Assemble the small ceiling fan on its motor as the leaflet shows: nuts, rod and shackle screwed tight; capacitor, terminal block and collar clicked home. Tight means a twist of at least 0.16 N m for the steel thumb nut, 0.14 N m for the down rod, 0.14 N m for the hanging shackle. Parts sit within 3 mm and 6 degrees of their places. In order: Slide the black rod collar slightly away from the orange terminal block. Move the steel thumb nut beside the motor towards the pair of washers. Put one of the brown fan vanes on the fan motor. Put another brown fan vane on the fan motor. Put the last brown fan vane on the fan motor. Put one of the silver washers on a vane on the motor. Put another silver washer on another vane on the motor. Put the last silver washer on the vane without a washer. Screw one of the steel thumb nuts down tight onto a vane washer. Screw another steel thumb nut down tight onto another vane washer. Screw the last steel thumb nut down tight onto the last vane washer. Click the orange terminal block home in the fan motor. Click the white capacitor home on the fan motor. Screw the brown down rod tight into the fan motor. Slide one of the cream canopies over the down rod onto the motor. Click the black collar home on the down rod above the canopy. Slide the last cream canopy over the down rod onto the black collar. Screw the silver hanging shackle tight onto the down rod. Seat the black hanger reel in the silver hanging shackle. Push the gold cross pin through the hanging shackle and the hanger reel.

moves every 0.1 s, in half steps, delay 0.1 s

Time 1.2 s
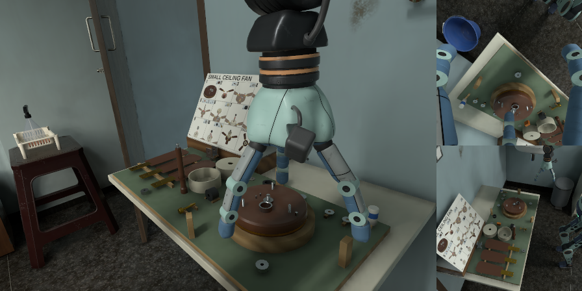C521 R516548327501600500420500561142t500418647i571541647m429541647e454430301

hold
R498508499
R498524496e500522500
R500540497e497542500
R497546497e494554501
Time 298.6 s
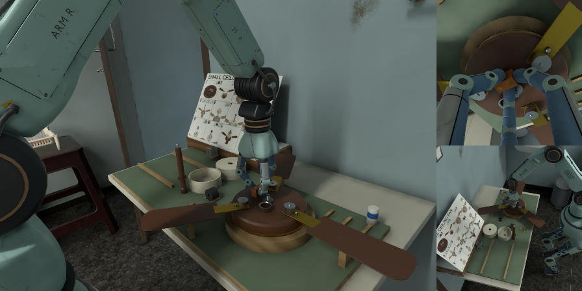C521 R517585404500600500594500466014t500485646i513507646m486508646e472458366

R499510502
R499508502
R500508500
R500512500m510491494
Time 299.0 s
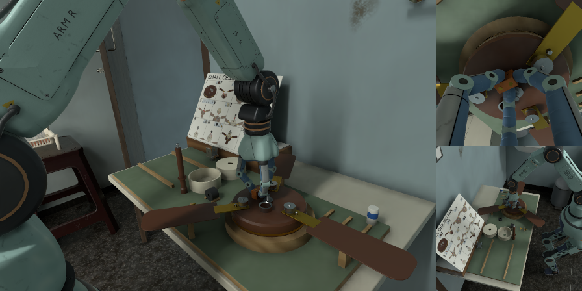C521 R517586404500600500594500466014t500485646i513507645m486508645e472459367

R500516500
R498518499
R498520499i491493495
R502500501i489494494m512494494
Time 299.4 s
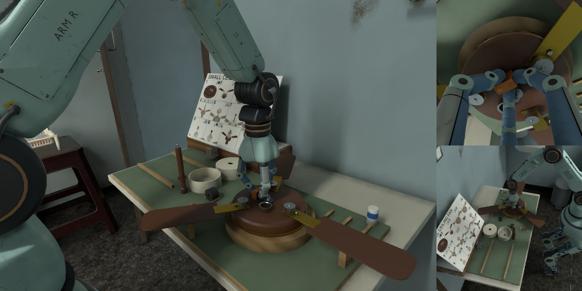C521 R517587404501600501594500466013t500485645i512506644m486507645e473459367

R500500500
hold
hold
hold
hold
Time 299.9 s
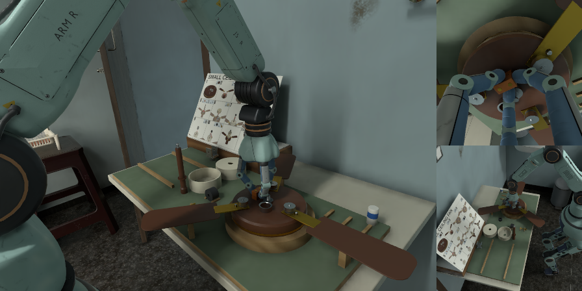C521 R517587404500600500594500466014t500485646i512507645m486508645e473459367

R500500500
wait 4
R500502500t500505498i494497497m507496497
R498502499499500502500t500501500i499500500m501500500
Rt500498500i502501500m498501500
Rt500496500i503502500m496502500
hold
hold
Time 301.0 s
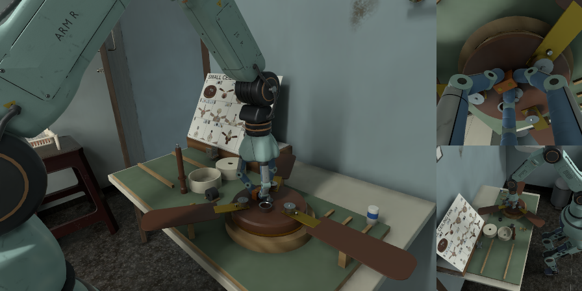C521 R517587404500600500594500466020t500481646i514508645m483509645e473459367

R503476500t500496500i504502501m496502501
R511452499t500496500i506504501m496503501
R544456490501500498500m498502501
R579476482t500498500i504502501
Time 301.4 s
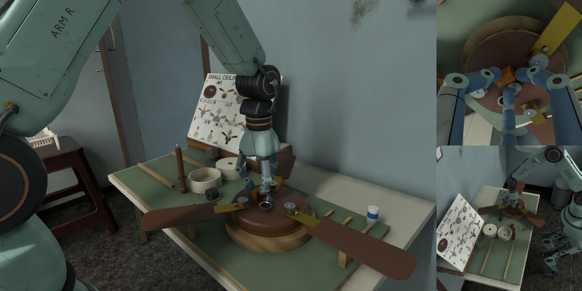C521 R519580404500600500594500466028t500477646i518511646m480511646e472457364

R604498476
R613512475
R613518475
R613518475500500500500
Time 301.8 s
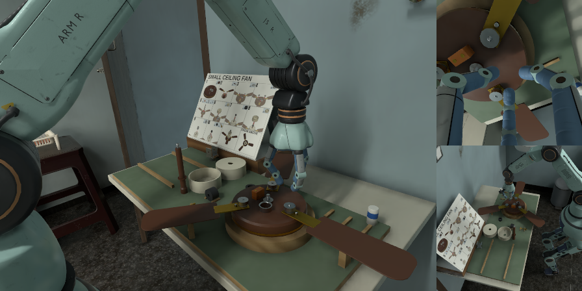C521 R541580399500600500594500466031t500476646i521512646m479512646e484466363

R611518474
R611520474
R603518478
R593516480
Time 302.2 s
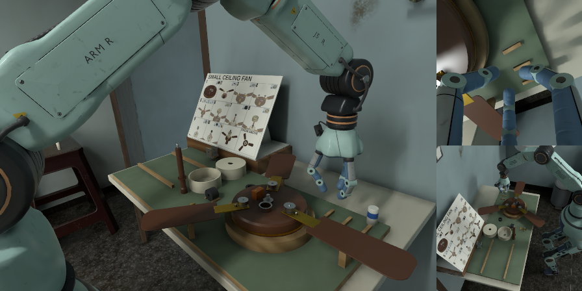C521 R568585392499600500594501466031t500476646i521512646m479512646e499481362

R575512483
R554510487
R529506493
hold
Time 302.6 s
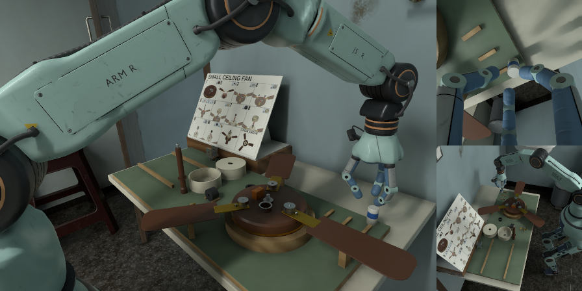C521 R580587390499600500594501466031t500476646i521512646m479512646e506491360

Rm499500500
hold
R502502501
R502514501
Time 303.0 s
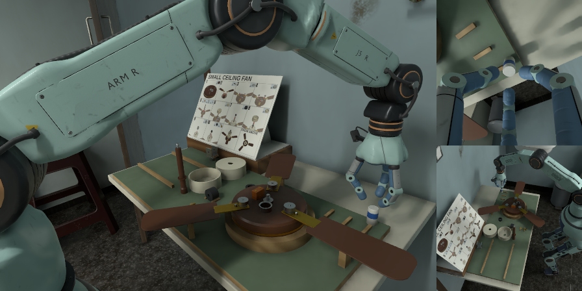C521 R580587390500600500594500466032t500476646i521512646m479512646e506491360

R499528502
R499532502
R500532500
R500528500500500497500
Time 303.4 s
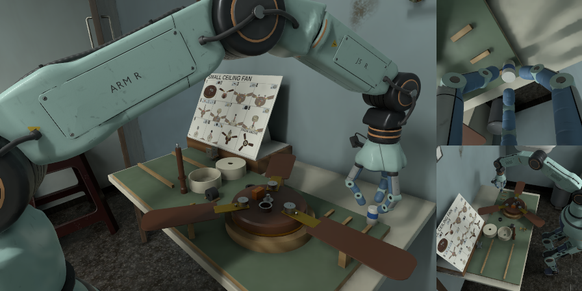C521 R580592390500600500594500466032t500476646i521512646m479512647e507495361

R500520500
R500510500500500500500
hold
R500502500
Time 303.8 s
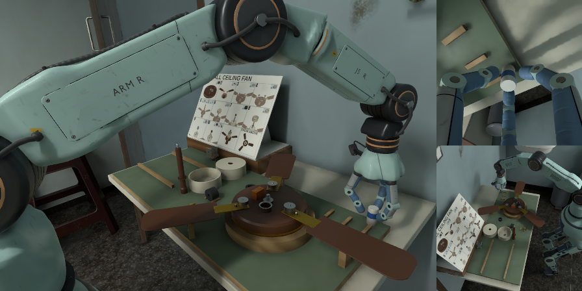C521 R580596390500600500594500466032t500476646i521512646m479512647e507496361

hold
Rt500504500i496498500m504498500
hold
Ri496498500m504498500
Rt500504500i496498500m505498500
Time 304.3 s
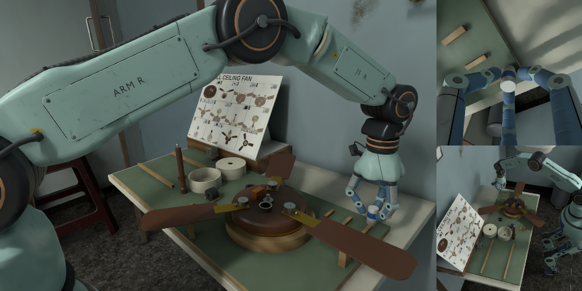C521 R580596390500600500594500466025t500480646i518510646m482510647e507496361

Rt500504500i496498500m504498500
Ri496498500m505498500
Rt500499500i496498500m500500499
Rt500502499i498499499m503498498
